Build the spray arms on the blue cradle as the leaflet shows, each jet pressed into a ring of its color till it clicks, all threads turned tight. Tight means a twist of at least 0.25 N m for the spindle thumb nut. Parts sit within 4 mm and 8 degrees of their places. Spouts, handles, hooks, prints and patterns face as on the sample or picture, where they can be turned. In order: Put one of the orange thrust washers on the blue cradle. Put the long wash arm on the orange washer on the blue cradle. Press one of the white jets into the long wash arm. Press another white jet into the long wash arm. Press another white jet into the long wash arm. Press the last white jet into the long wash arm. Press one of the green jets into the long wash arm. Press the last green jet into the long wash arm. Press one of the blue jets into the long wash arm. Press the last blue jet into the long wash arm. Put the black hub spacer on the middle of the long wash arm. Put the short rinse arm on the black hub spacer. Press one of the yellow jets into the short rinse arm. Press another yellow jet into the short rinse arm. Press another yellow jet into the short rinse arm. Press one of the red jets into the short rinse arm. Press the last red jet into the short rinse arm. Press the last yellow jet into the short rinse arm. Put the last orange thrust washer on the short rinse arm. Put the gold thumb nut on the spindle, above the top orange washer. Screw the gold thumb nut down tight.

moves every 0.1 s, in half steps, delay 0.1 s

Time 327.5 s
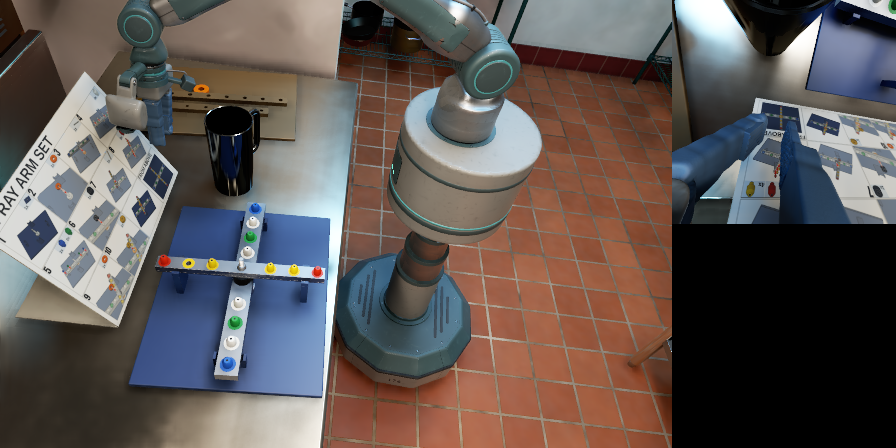C550 R420686461497599485484485403022e511589482

R480496611500508500500
R480498611502506501500
R480498611502506501500
R478498610500506500500
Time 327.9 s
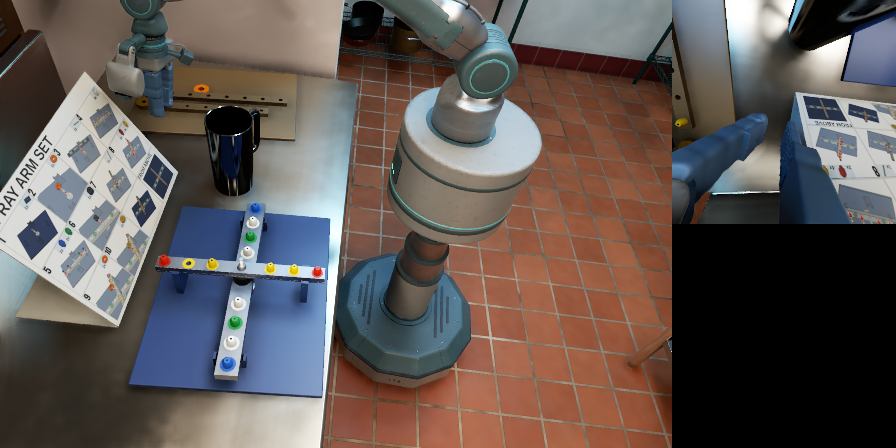C550 R415686484496599485478484404022e508592493

R478500610500506500500
R480506611500506500500
R481514609502506501500
R482526603502506501500
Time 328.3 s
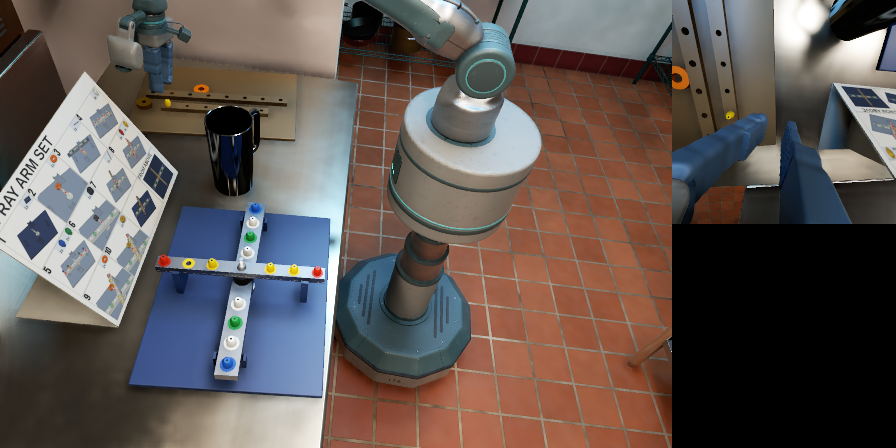C550 R410687507496599485473484405022e504600505

R483548588500506500500
R488564568500506500500
R495570542
R499560520501504503500
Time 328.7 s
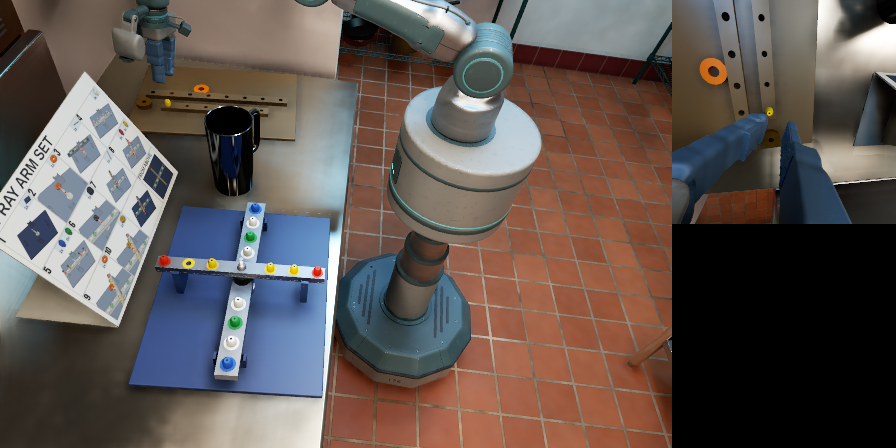C550 R406696527496599485469484406022e500616515

R503546504
R503530499
R504514497
hold
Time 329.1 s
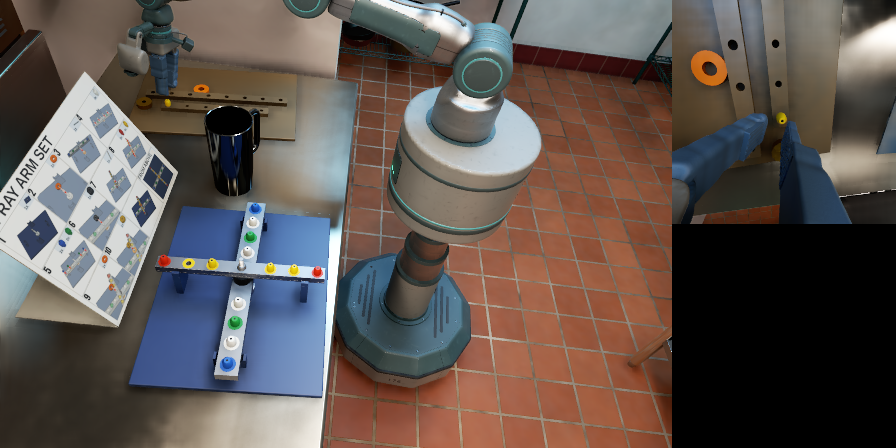C550 R405706529495599485468484407022e499622517

hold
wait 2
R504496497
R504496496
hold
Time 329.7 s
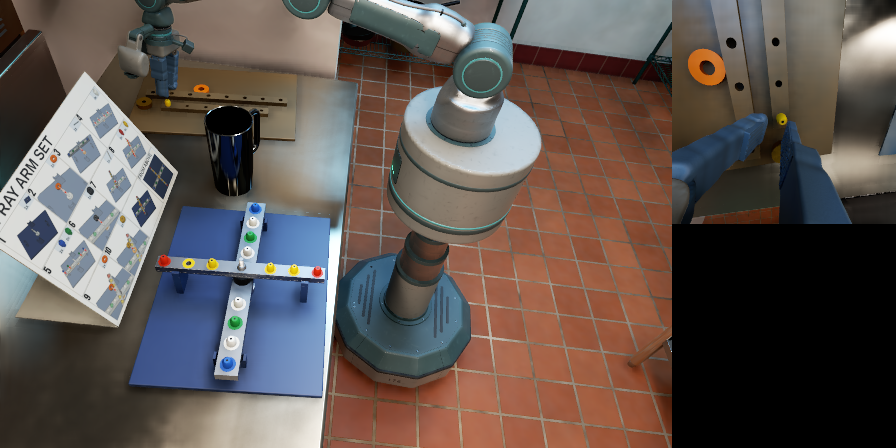C550 R405708529494599485468484407022e499622517

hold
hold
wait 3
R507508490
R508520484501500498500
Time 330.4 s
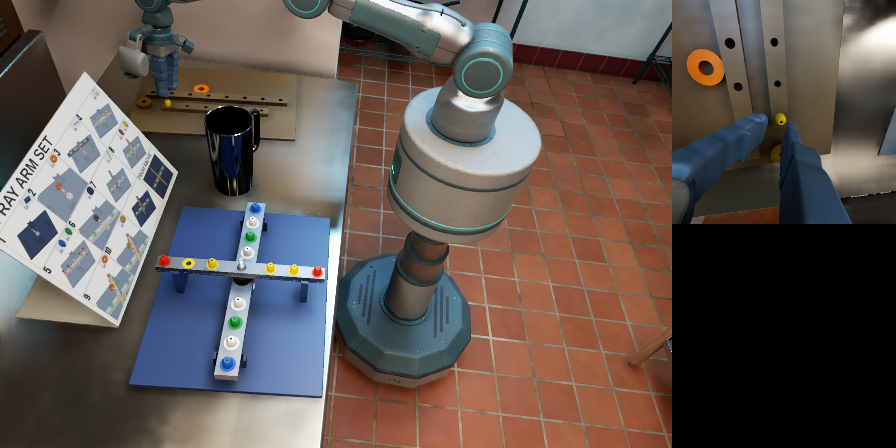C550 R405708529494599485468484407022e499621516

R507526486
R506526492
R507520499
R506514501
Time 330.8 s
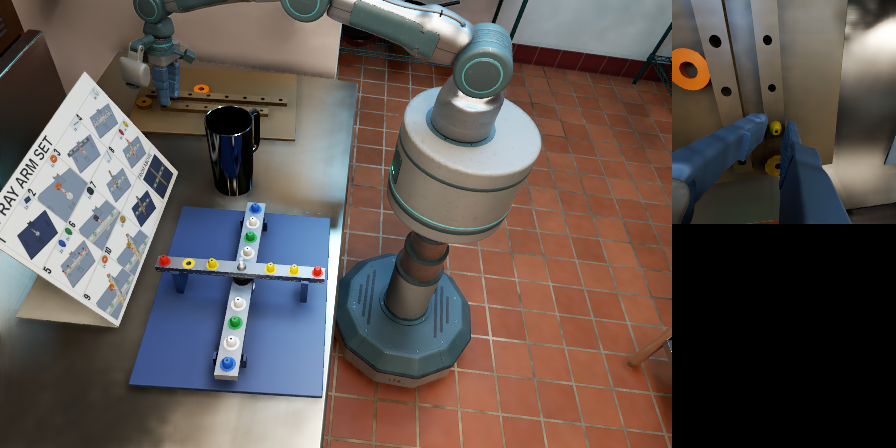C550 R406714527496599485468485407022e498623515

hold
hold
hold
R504498500500500500488
hold
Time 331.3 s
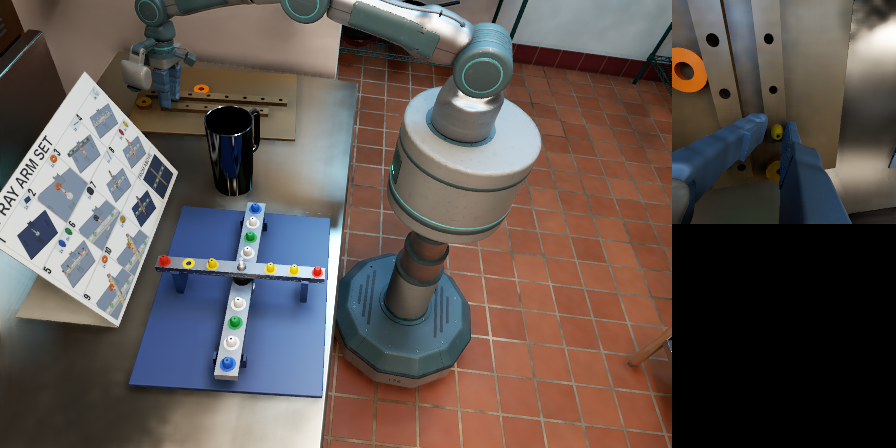C550 R406715527495599485468485407022e498624515

hold
R504496497499500502496
hold
hold
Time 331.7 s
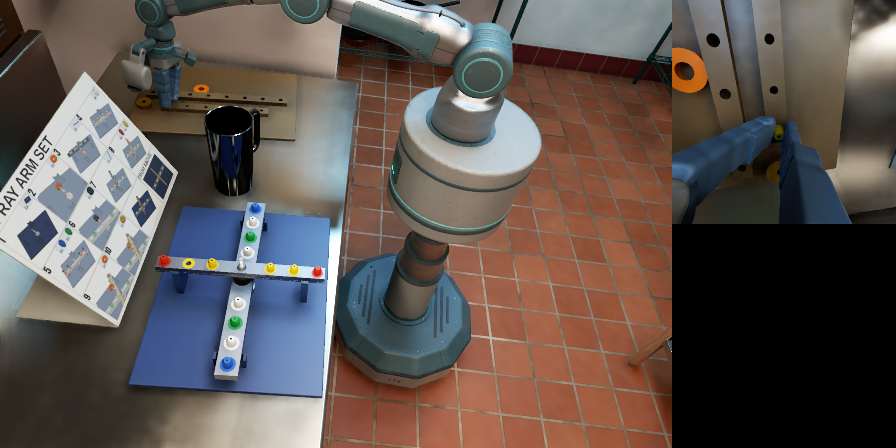C550 R406715527495599485468484407013e498624516

hold
hold
R504478500
R504456496
R511434474500498500500
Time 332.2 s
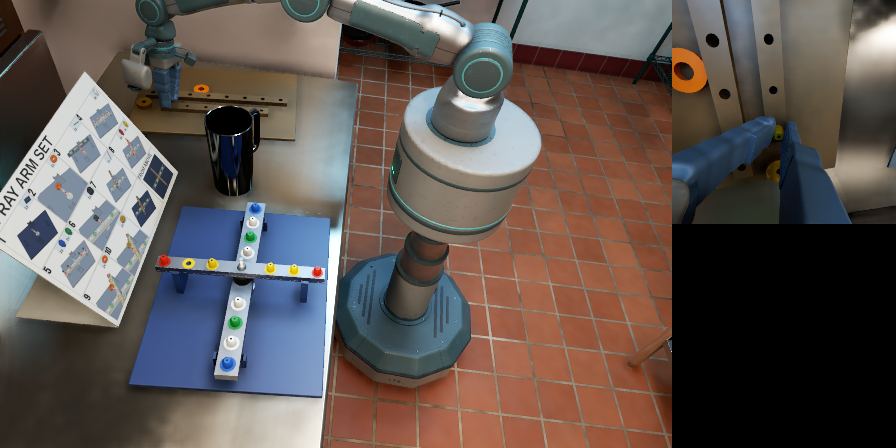C550 R406715527495599485468484407013e499622516

R518426446500496500500
R526434421501494498500
R532450406501494498500
R533466395500494500500
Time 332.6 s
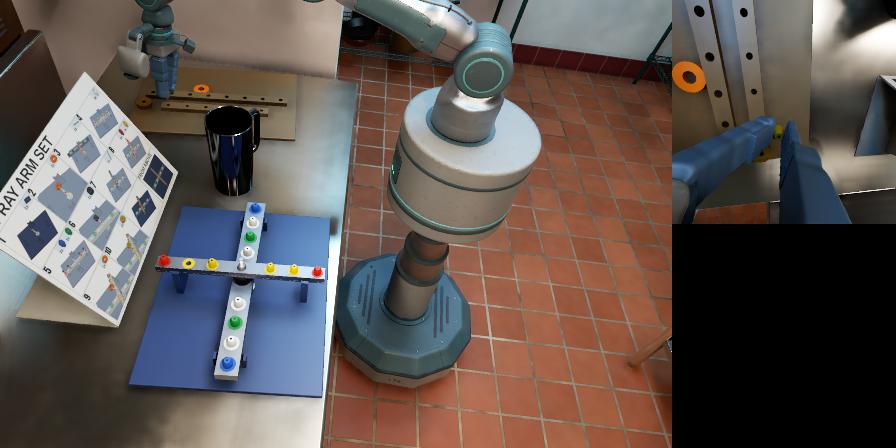C550 R409701517495599485470484406013e502608510

R532472393500494500500
R533476394498494499500
R533478394498494499500
R533478394498494499500
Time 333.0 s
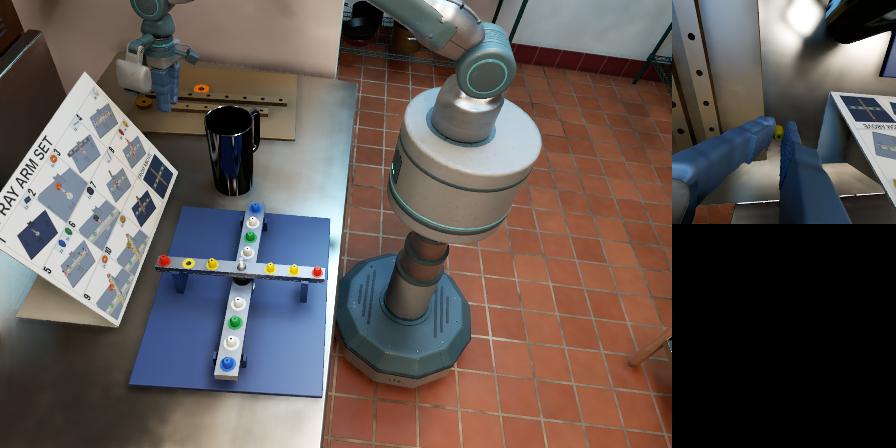C550 R415695495496599485474485405013e506595499

R532478393498492499500
R529476394497494501500
R529478394497494501500
R529478394498494499500
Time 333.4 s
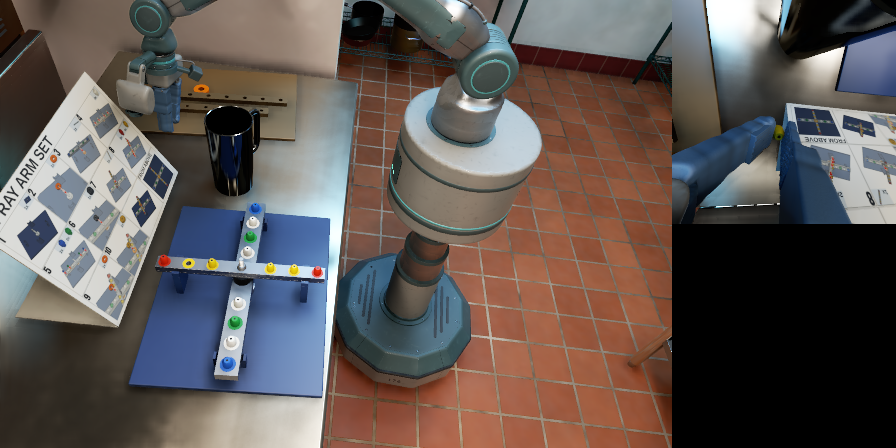C550 R421691472497599484479484404013e511588488

R529478394498494499500
R529478394500494500500
R531478395500494500500
R531476395498494499500
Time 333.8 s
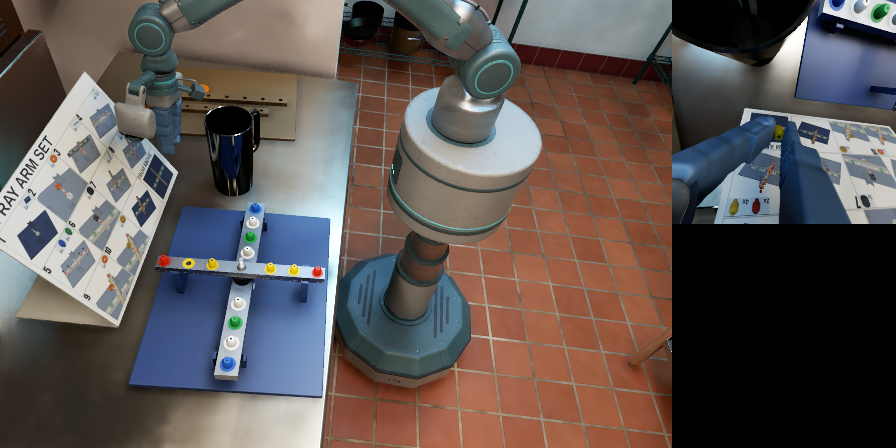C550 R426687452497599484482484403013e515584477

R533476395497494501500
R534476396497494501500
R536478397497494501500
R536478397498494499500
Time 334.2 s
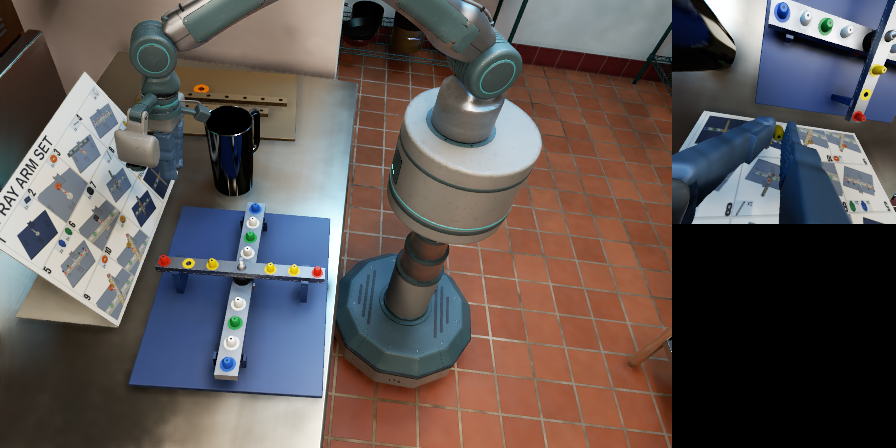C550 R434682427498599484487483402013e519583466

R536480397498492499500
R536486397498492499500
R536498397497494501500
R534518405497494501500
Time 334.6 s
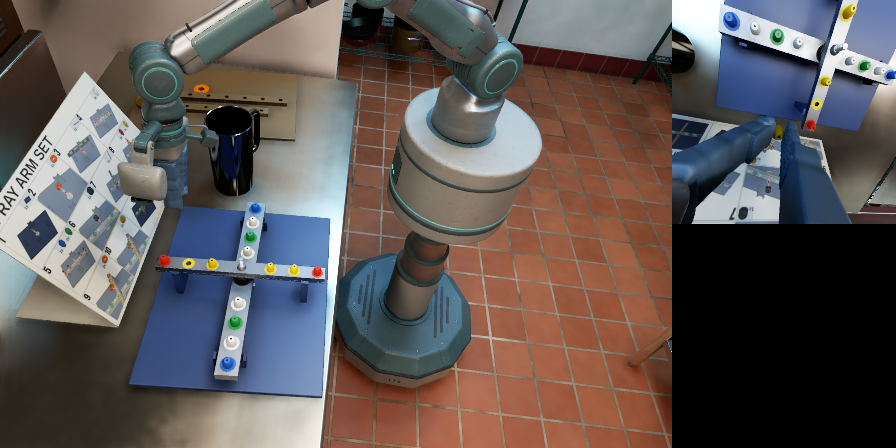C550 R440679407499599483491483402013e522584456

R531540421500492500500
R521554450
R512556477497498501500
R504542496
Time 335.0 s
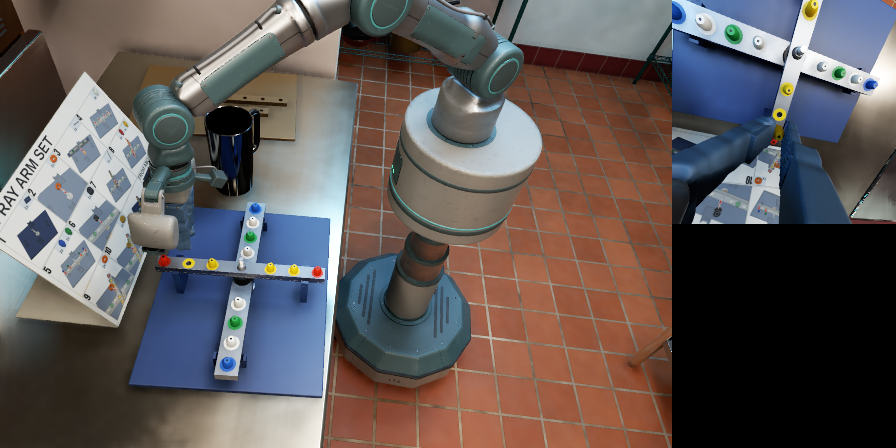C550 R447687388500599484496484401013e523591446

R504528502
R504512502500500500500
hold
hold
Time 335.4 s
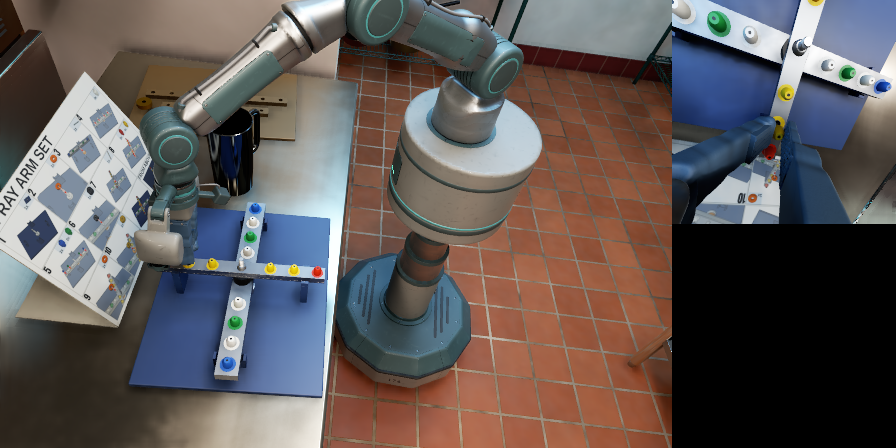C550 R447694387500598482496482402013e522593445

hold
hold
R501496503
R499498506
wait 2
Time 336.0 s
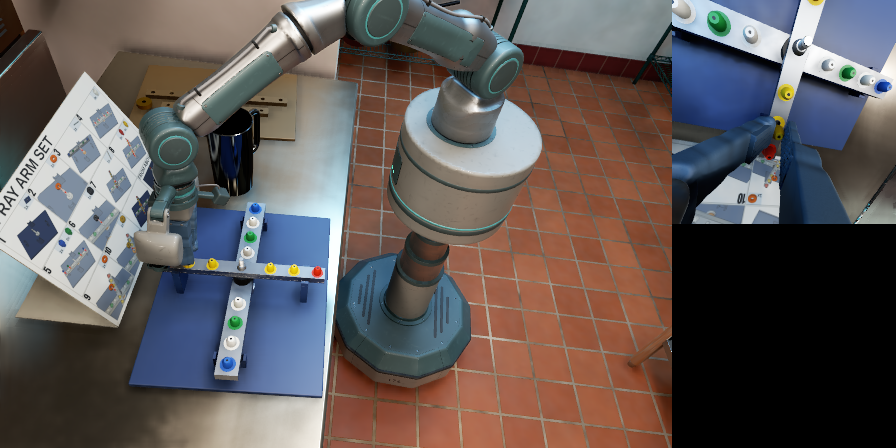C550 R447694387500598482497482402013e521593445

R504496502
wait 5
R505500498
R506504496497500501500
R506506496
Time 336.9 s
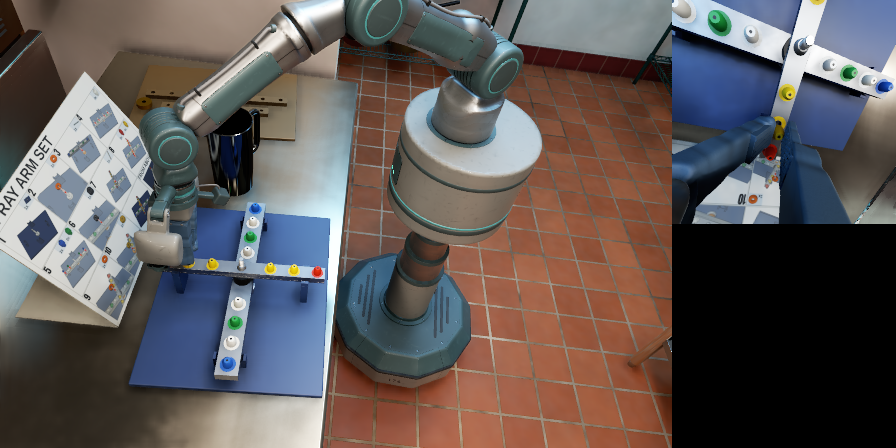C550 R447695387500598482497482402013e521593445

R504504500500500500490
R504506502
R504506502
R501502503
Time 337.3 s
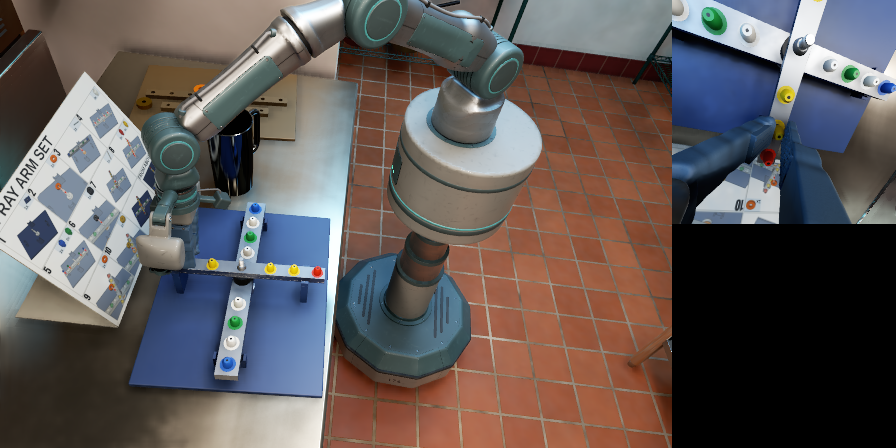C550 R447697386500598482497482402012e521594445

R501498503
hold
R504496502
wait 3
R504502502
R504510502
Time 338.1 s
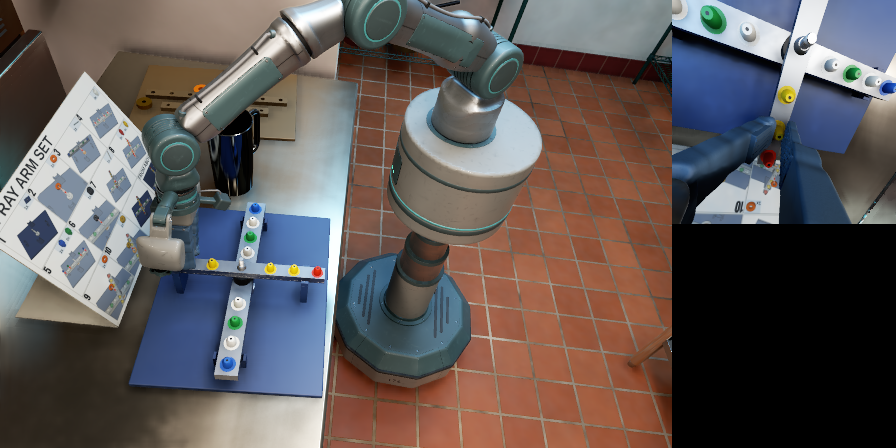C550 R447697386500598482497482402012e521594445

R502514501
R502516501
R503522499
R503528499500500500500
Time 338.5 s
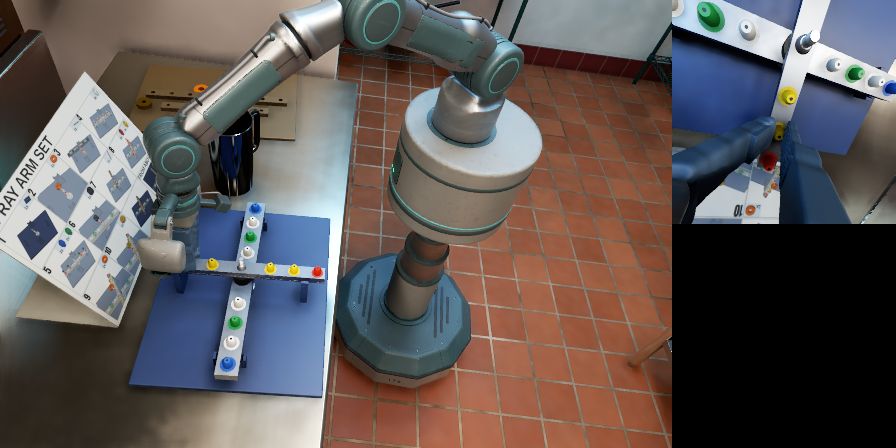C550 R447699386500598482497482402012e520595445

hold
R503526499
R502514501
R504502502
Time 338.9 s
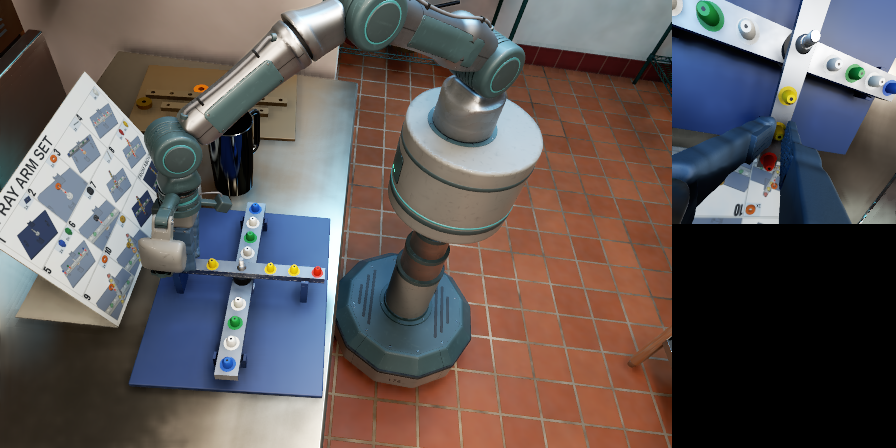C550 R447699386499598481497481402012e520596444

R504496502
R504494502
hold
hold
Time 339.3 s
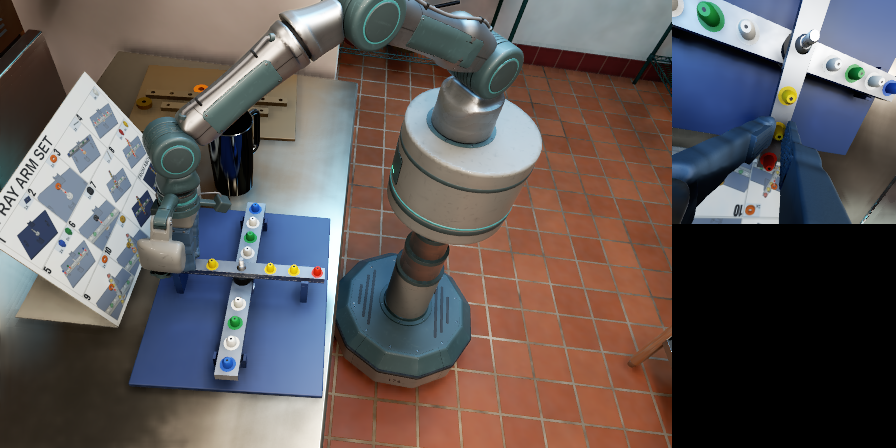C550 R447699386500598482497482402012e521595445

hold
R503492504500500500510
hold
hold
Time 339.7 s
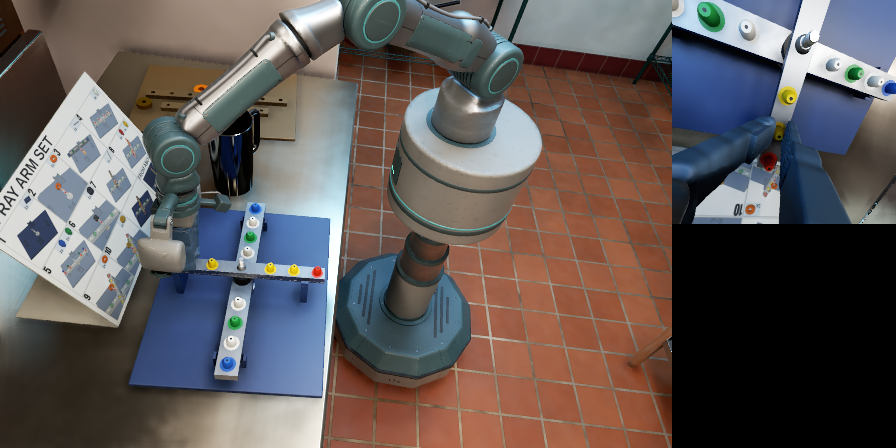C550 R447698386500598482497482402013e521595445

hold
R504488502
R504470502
R497448514499502502500
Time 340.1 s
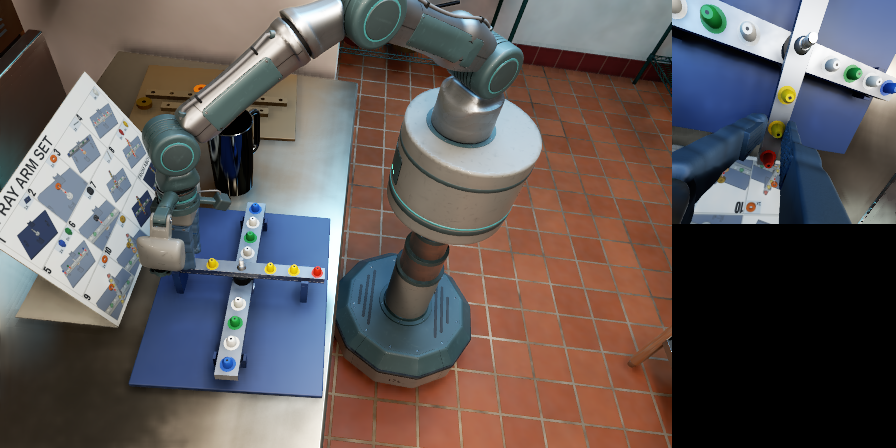C550 R447698386500598482497482402022e521594445

R485436539501508503500
R470444568502514501500
R459462587502516501500
R453480597501516503500
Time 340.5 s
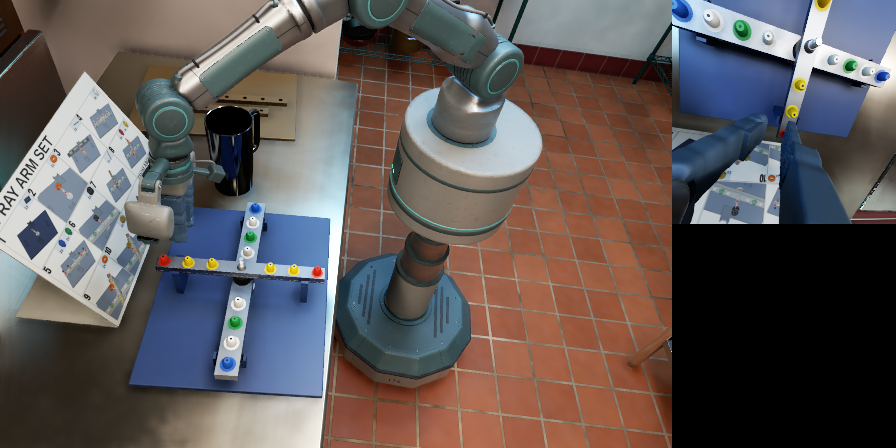C550 R443686396498598482490482402022e522588450

R453490602503516504500
R455494603503516504500
R455498603503516504500
R458502606503516504500
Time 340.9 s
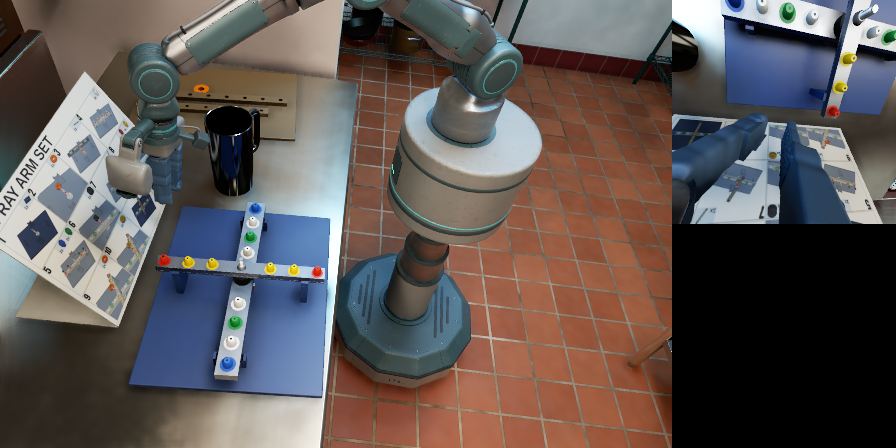C550 R432684417494598484479483404022e519586460

R462502606504514502500
R468502607502514501500
R473502607502516501500
R481502600501522503500
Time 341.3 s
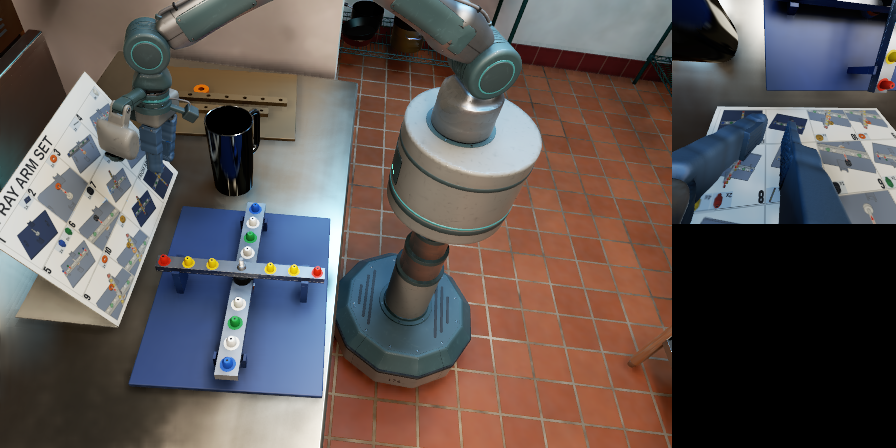C550 R424685436491599486470484406022e515585470

R489502589504530502500
R494502578504538502500
R499500573504540502500
R502500575502540501500
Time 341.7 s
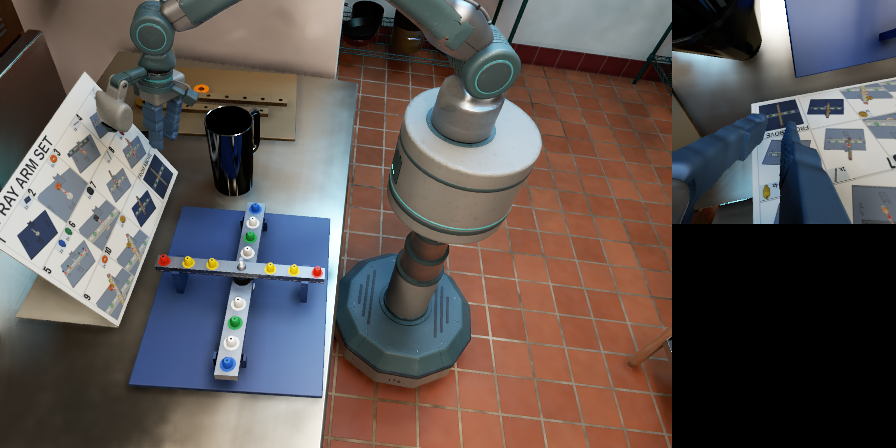C550 R421686457487599490448485416022e515584478

R506502577502538501500
R505504579502538501500
R508502578504540502500
R509500576504540500500
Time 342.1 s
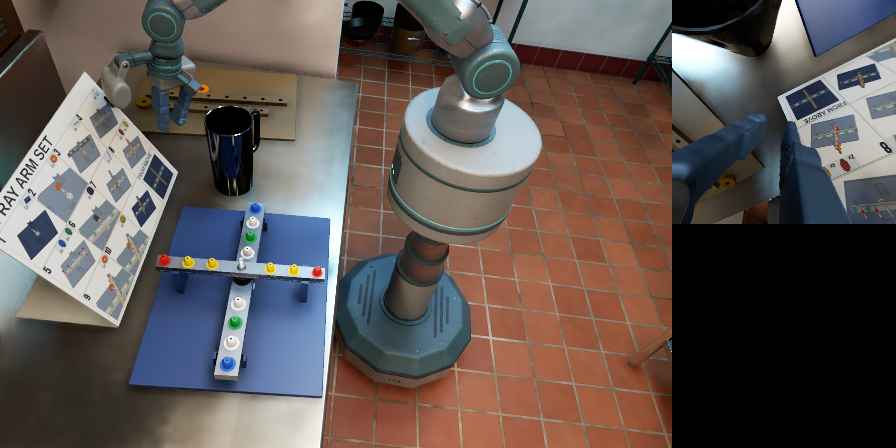C550 R421687473485599495426485434022e516581484

R506500577503538499500
R504502585503534499500
R505502597502526501500
R505500606502520501528
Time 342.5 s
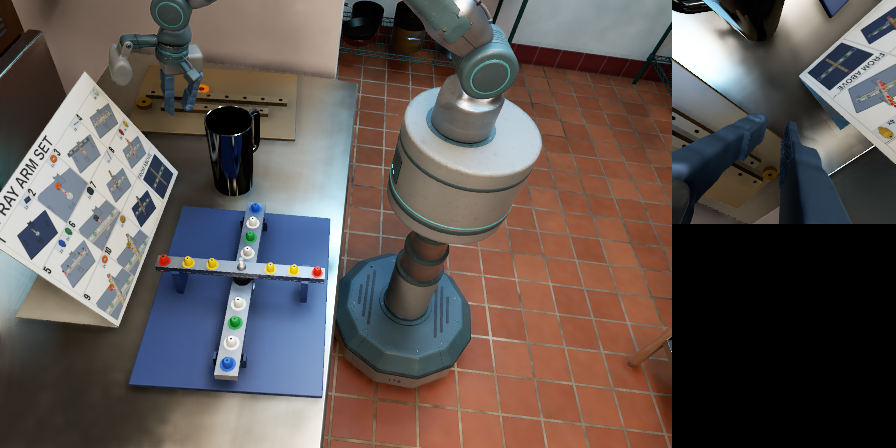C550 R422688491485599500411486456022e516580491

R502498611503518499500
R501498614503518499500
R499500614503518499500
R497500613503518499500
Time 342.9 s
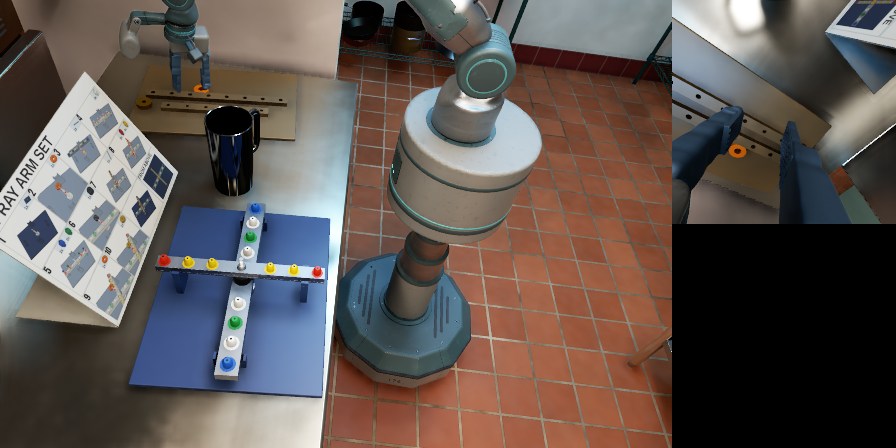C550 R422689514485599503406487468050e516581501

R497504613503520499500
R496514610502520501500
R498526606503522499500
R498544593503522499500
